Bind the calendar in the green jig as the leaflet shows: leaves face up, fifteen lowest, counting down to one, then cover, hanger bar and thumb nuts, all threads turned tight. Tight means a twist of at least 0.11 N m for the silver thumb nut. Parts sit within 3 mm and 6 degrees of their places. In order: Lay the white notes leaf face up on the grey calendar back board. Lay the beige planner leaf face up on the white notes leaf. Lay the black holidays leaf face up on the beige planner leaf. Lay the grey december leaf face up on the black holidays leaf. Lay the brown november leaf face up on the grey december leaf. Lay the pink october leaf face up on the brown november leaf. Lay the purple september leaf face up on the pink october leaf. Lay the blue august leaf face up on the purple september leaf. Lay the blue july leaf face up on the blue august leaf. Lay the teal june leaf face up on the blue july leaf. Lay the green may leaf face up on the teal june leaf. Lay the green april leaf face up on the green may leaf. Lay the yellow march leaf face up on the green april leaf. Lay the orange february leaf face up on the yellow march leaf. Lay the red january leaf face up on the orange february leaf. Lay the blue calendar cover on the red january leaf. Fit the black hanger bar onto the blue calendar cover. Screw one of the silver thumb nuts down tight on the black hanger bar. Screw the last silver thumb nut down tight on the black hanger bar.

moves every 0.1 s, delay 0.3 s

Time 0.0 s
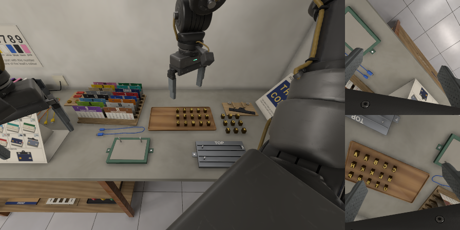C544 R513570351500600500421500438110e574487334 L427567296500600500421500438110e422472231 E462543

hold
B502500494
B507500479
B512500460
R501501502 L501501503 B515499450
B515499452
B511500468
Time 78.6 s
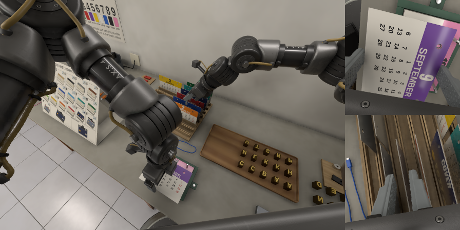C550 R517612369452582532554500584020e607543325 L493627289500600500550500587104e452519313 E494550

R500524500e497511502 L506506514
R500517499e499509501 L503506508
R499509499e499505501 L501507502500500500500
R500505499500500500480 L500507500
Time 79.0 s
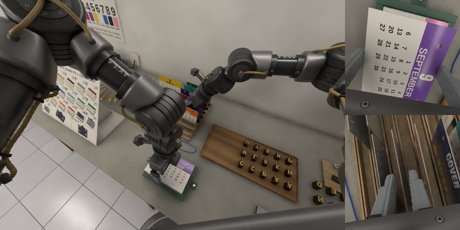C550 R517622368453582533555499583020e606549325 L497629297500600500550500587104e451522314 E494550

L500507500
R500501500 L500507500
L500510500
L500512499
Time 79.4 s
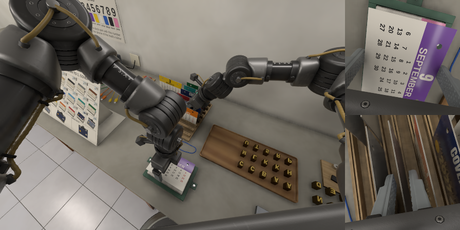C550 R517626368453582533555498583015e606551326 L497633298500600500549500587104e452525315 E494550

L500514500
L500513500
L500510500
L499505500500500500510
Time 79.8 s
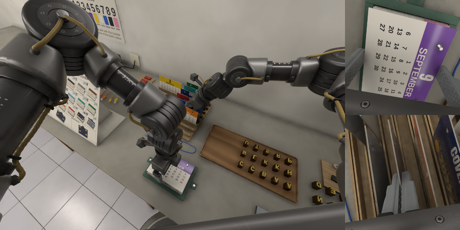C550 R517626368453582533555498583001e606551326 L497637298500600500550500587104e453529316 E494550

R500494500
R500485500
R499470500 L500499499
R500459499
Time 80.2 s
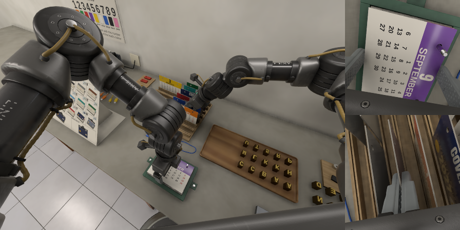C550 R517625368453582532555498584001e606550326 L497640298500600500549500587110e453531317 E494550

R500452500
R500452500500500500500 L500498499
R498451500499500501500e501468494 L500491500
R497454499497500502500 L500481502501500499500e496481495
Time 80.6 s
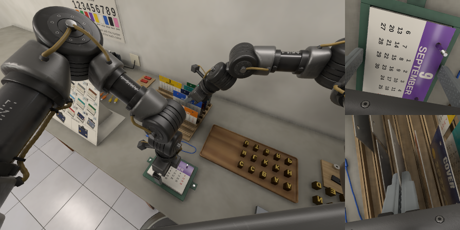C550 R518611368453582533555498583001e607542325 L497640298500600500549500587110e453531317 E494550

R493467497493499504500 L499466509503500498500e489467492
R488482496489499507500 L498455518506500496500
R485497495486499508500 L496456532511501494500
R484502496485499509500 L494463544515501491500
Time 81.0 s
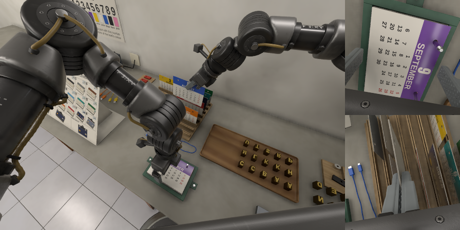C550 R516593368450582529555503584001e607531323 L497632299502600501550498587110e451524315 E494550

R484504496486499509500 L493469550517501490500
R485504496486500509500 L493469551518500489500e463484493
R485503495486500509500 L494468550519500490500e465486493
R486501495486499510500 L494467550519500490500e464490493
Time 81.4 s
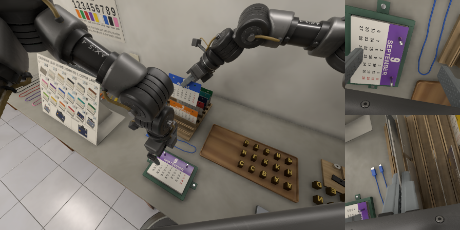C550 R511593366441580513552525581001e605534324 L495617314512597519549478584110e438512312 E494550

R486502495486499510500 L493467550518501490500e462495493
R485502496486499509500 L493468550518501489500e461500494
R485503496485499509500 L493468551518501489500e461505495
R486502496486499509500 L494471549517500490500e465512498
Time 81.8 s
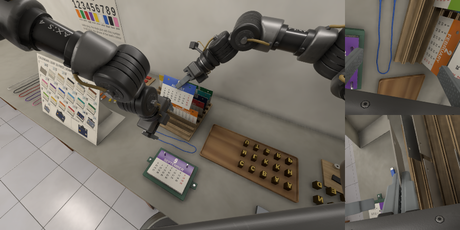C550 R505594364431572498547547575001e603540327 L493604334525587541545452575110e424508309 E494550

R489501497488500508500 L498483542513500492500e477516501
R491500497492500506500 L504497532509500495500
R495501498495500503500 L506506520
R497500499497500502500 L505506511
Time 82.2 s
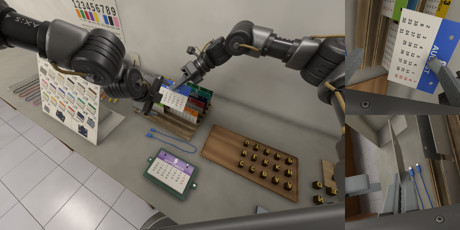C550 R500594363423563485540565565001e600547328 L491593352536573559538431562110e412511308 E494550

L503504503
hold
L500500499
hold
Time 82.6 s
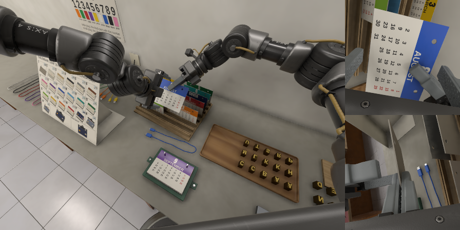C550 R498595362421559481538569561001e598549329 L492595358537570561537428559110e412515310 E494550

hold
L502504504
L504508507500500499500
L505510508
L504508506
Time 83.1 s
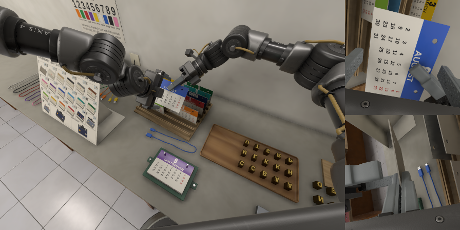C550 R498595362421559482538569561001e599549329 L492595358537570561536428559110e412516310 E494550

L503504504
L502502502
hold
hold
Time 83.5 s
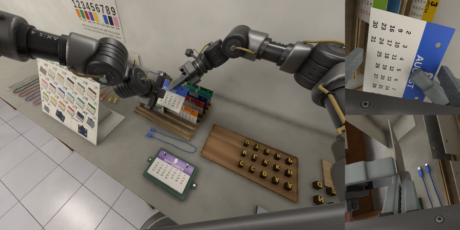C550 R498595362421559482538569561001e599549329 L494599361538569561536428559110e413519312 E494550

hold
L499500500500501500487
hold
hold
hold
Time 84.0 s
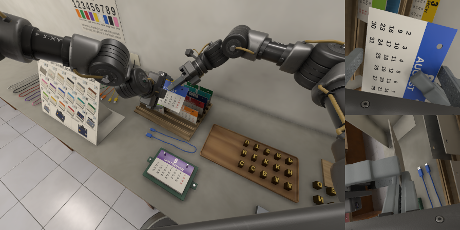C550 R498595362421559482538569561001e599549329 L494599361538569561536428559110e413520312 E494550

hold
hold
R500500500500500500519 L500500500500500500504
hold
hold
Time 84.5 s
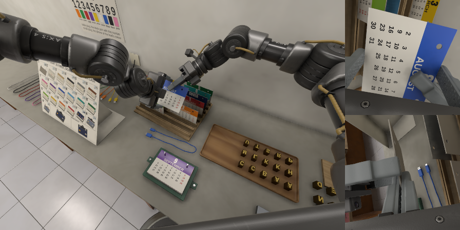C550 R498595362421559482538569561001e599549329 L494599361538569561536428559104e413520312 E494550

hold
R505496501 L498504495
R515489503 L494512487500500501500
R519484508503500498500 L492519473496499503500
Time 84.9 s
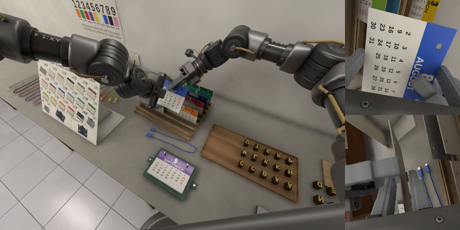C550 R498595362421559482538569561020e599549329 L494599361538569561536428559104e413520312 E494550

R515485513507500495500 L494520459491499505500e513490500
R503493517512500492500 L498518448487499507500
R489504517515500491500 L500515444485500510500
R478512515516500490500 L501514443484500511500
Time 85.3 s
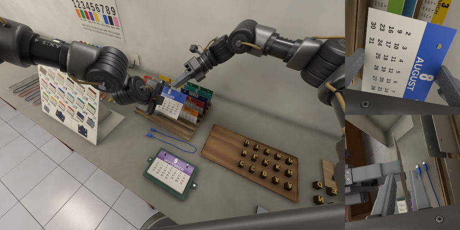C550 R503590365423562484540566564020e601544327 L492605352536574557538432563104e414520312 E494550

R473514516516501490500 L501512444483499511500e537481497
R473513517516501490500 L501512443483499510500e536483496
R474513516516501490500 L502511442482499510500
R475513516516501490500 L502511442483499510500
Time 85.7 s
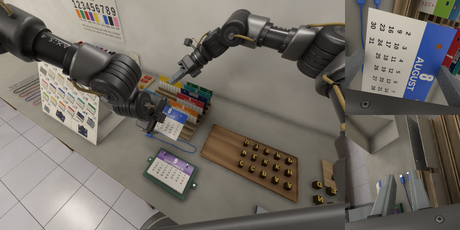C550 R497593372431573498547546575020e592539330 L492611331525588541545452575104e426513312 E494550

R474513516516502490500 L501511442483499511500
R474515516516502490500 L501512442483499510500
R474519516516501490500 L501515443483500510500e533505500
R479523513514500491500 L502518453485500508500
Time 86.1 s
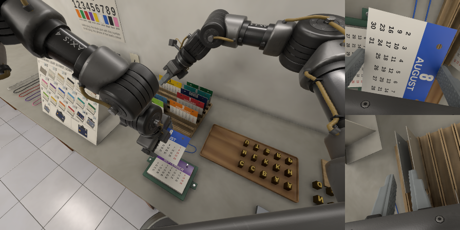C550 R487598379442580515552523582020e579536333 L492615308512597521549476584104e439510311 E494550

R486525508509501495500 L501521468490500506500
R494523504504501498500 L501520483494499503500
R499517502 L501515493
R500509501 L501508498
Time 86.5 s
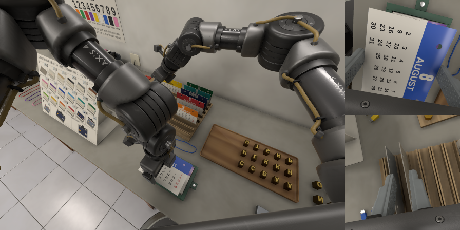C550 R479607384451582530554502584020e566537334 L493622290501600502550498587104e451514312 E494550

R500503499501500500500 L500503500
hold
L500500500
R500500500
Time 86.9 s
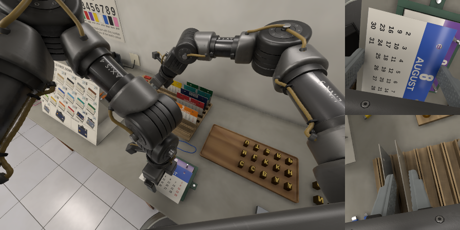C550 R478611384452582531555500584020e565540334 L493626288500600500549500587104e452518313 E494550

R500502500 L501500502
R499508500500500499500 L504502509
R499516499501500498500 L507504517
R499524500 L508506522
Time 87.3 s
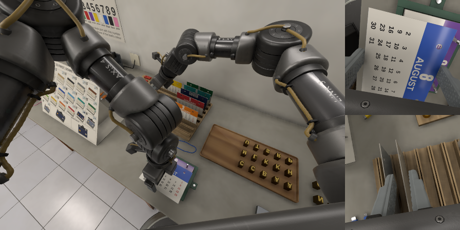C550 R478611384452582532555500584020e566540334 L493626288500600500549500587104e452518313 E494550

R500528500 L508506521
R500524501 L506506515
R500518499 L504507508
R500509500 L501507502
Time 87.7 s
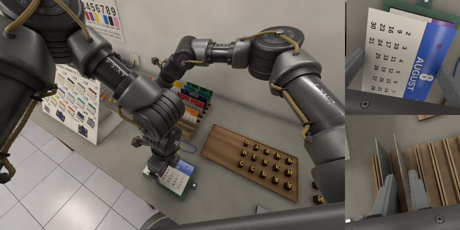C550 R478620384453582532555498584020e564545335 L496628296500600500549500587104e451521314 E494550

R500505499500500500480 L501507500
L500506499500500499500
R500501500 L500507500
L499509500
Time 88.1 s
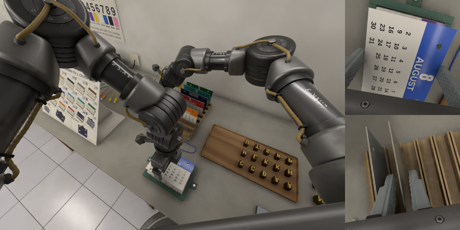C550 R478625384453582532555498584020e563549335 L497631298500600500549500587104e452523315 E494550

L500512500
L500513499e506509501
L500513500
L500509500
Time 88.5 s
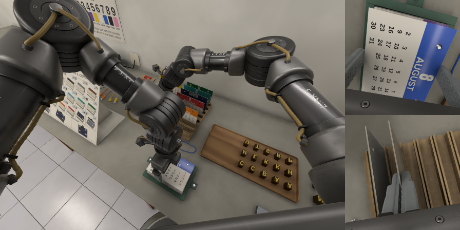C550 R478625384453582532555498584001e563549335 L497635298501600500549500587104e452526316 E494550

R500499500 L500504500500500500510
R500494500
R500486500 L500500500
R500471500
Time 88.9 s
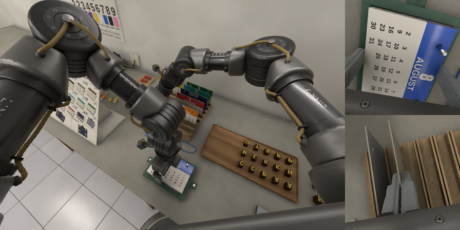C550 R478625384453582532555498584001e563549335 L497639298501600500549500587104e453529316 E494550

R500459499
R500452499e503465496
R500451499 L500498499
R501451499499500501500 L500491500
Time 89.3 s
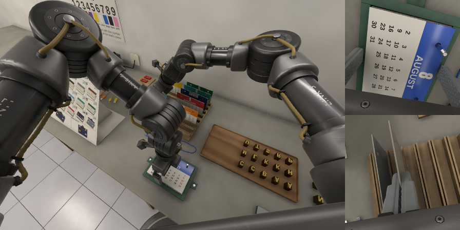C550 R478615384453582532555498584001e564543334 L497639298501600500549500587110e453529316 E494550

R502454497497500502500 L500480501501500500500
R507468492493500505500 L499466509503500498500
R511484486489499507500 L498456518507501496500
R515497484486499508500 L496457532511501493500e472462489
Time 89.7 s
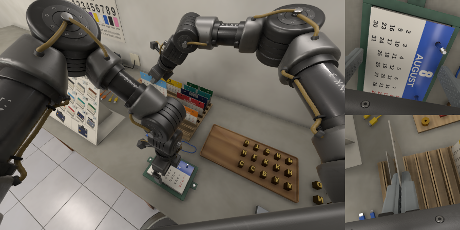C550 R479596383452582531555500584001e566530332 L497635298501600500549500587110e453526316 E494550

R515501484486499509500 L495463543515501491500
R515504484485499509500 L493468550517500490500
R514503484485499509500 L493469551518500490500
R514503484485499509500 L493469550518501490500
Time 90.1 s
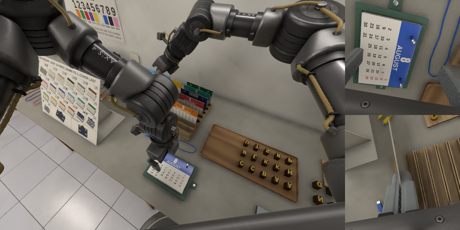C550 R483592378443581517553520582001e575531332 L496619309509599513550484585110e443512312 E494550

R515502484486499509500 L494468550518501490500e465490493
R515502484486499509500 L494468549518501489500
R515502484486500509500 L494468550518500489500
R515503484486500509500 L493469550518500489500
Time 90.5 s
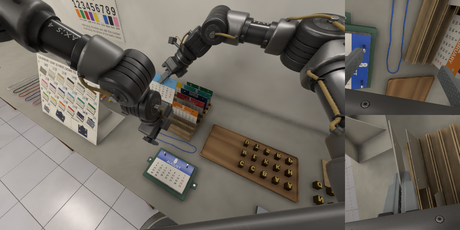C550 R489593371434575501549541577001e586538332 L493607329522591536547458578110e428508309 E494550

R514503484486499509500 L494471550517500490500e467509497
R512502487488499508500 L498483542513500493500
R509500491491499506500 L503497532509500495500
R506500494494500504500 L506507519
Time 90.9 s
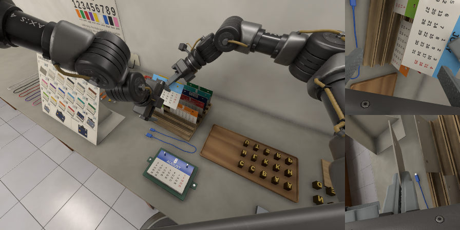C550 R495595365425565488542561567001e595545330 L491595348534576556539435565110e414510308 E494550

R503500496496500502500 L505507511
R501501498
L501501500
hold
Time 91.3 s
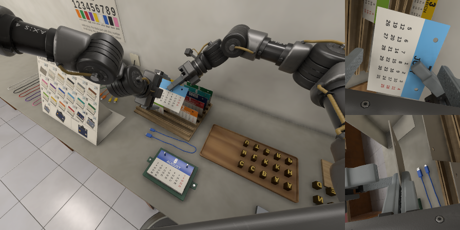C550 R498595362422559482538569561001e598549329 L492595358537570561536428559110e412515310 E494550

hold
hold
L502505504500501500500
L504509507
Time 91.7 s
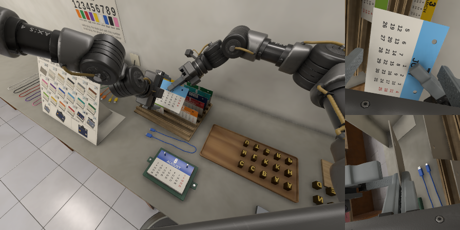C550 R498595362422559481538570561001e598549329 L492596358538569561536428559110e412516310 E494550

L504510508
L504507507
L503504504
L502502501
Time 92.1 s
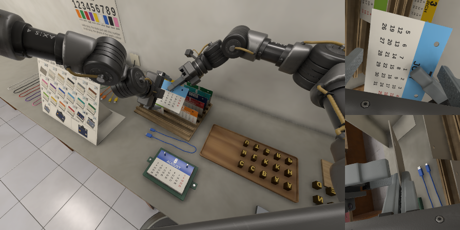C550 R498595362422559481538570561001e598549329 L493598360538570561537428559110e413518311 E494550

R500499499 L500501500
hold
L500500500500500500487
hold
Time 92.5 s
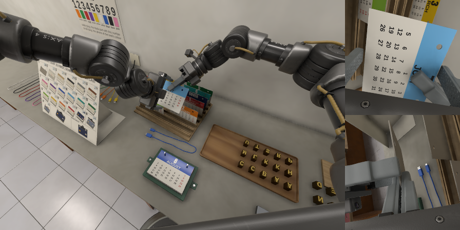C550 R498595362422559481538570561001e598549329 L494599361538570561537428559110e413520312 E494550

hold
hold
hold
hold
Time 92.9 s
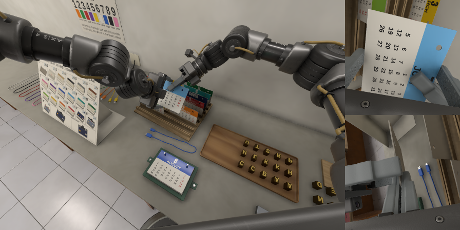C550 R498595362422559481538570561001e598549329 L494599361538569561537428559104e413520312 E494550

R500500500500500501519 L500500500500500500504
hold
hold
hold
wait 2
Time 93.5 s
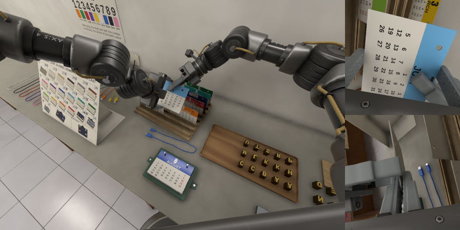C550 R498595362421559481537570561019e599550329 L494600361538570561537428559104e413520312 E494550

R505496501 L497504495
R515489504 L494512487499500501500
R527484509503500498500 L492519473496500503500e501500500
R535485515507500495500 L494520459491500505500e512490499
R536493519511500493500 L498518449488500508500
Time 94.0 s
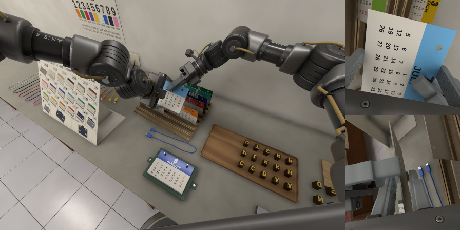C550 R499594363421558481537570561020e600549328 L494601360538570561537428559104e413521312 E494550

R530503520514500491500 L500515445485499510500
R524511520515501490500 L502513444484499510500
R520514521516501489500 L501512443483499510500
R519514522516501489500 L501512442482499510500e536484496
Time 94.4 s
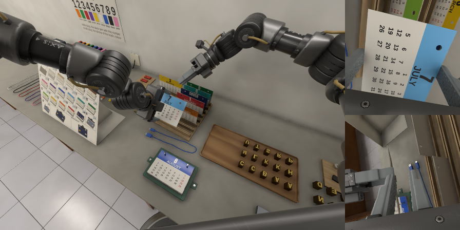C550 R512590369425565488542561568020e605541326 L492608344532579552542439567104e420516312 E494550

R518514521517501489500 L501512442482499511500
R519513521517501490500 L502511442483499511500
R520513521517501490500 L502511442483499510500
R520515522516501490500 L502512443483499510500e533500498
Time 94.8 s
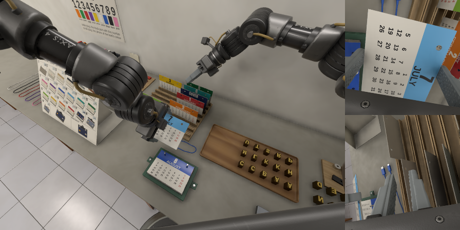C550 R520595377435576504549539578020e606537325 L492613322521592533547461579104e433510311 E494550

R520519522516501489500 L501515444483499510500e533505500
R516523518513501491500 L501518452486499508500e530512502
R511526511509501494500 L501521467490500505500
R506524505 L501520483494500503500
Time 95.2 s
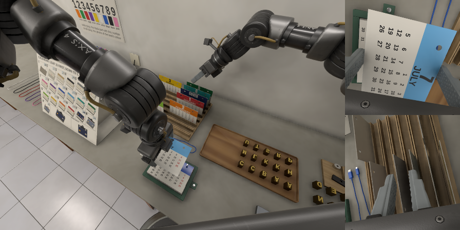C550 R527601385446581522554513583020e607537324 L493617300507599512550486586104e446510310 E494550

R502517503502500499500 L500515494
R500508501 L500509498
R499503499
hold
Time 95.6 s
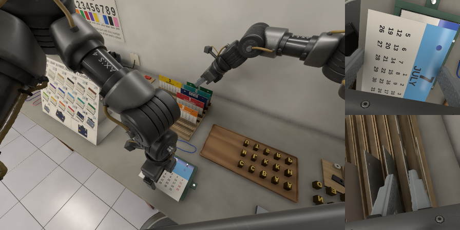C550 R532610390452582531555501584020e608541324 L493625289500600500550500587104e452517312 E494550

hold
hold
R500508501499500501500 L503502510
R500516502498500501500 L506504519
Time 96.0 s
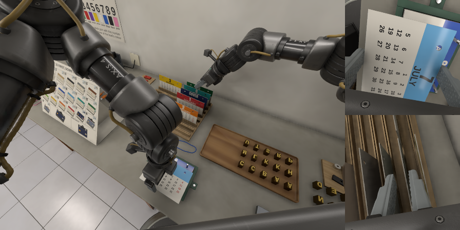C550 R532611390452582532555500584020e608541324 L493626288500600500550500587104e452517313 E494550

R500525502498500501500 L508506524
R500527502e496511503 L507506522
R500524500e499510502 L505507515
R501517499 L503507507
